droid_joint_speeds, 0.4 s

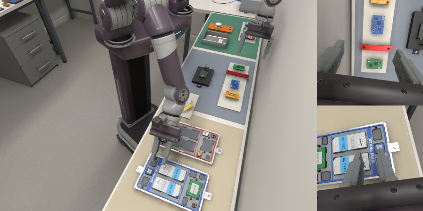R joints 9 27 61 65 89 -34 138, 507 -389 913, 29 -62 -73, -91 -41 -1, 28. L joints 13 32 2 112 26 35 73, 456 219 1013, 9 -24 -97, -95 -31 -2, 94. Torso joints 764. Camera 756 -625 1550, -49 46 -74, 69 73 0

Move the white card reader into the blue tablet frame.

[-0.59, 0.13, -0.16, 0.00, 0.49, -0.30, 0.02, 0.70, 0.00, 0.00, 0.00, 0.00, 0.00, 0.00, 0.00, 0.00, 0.000]
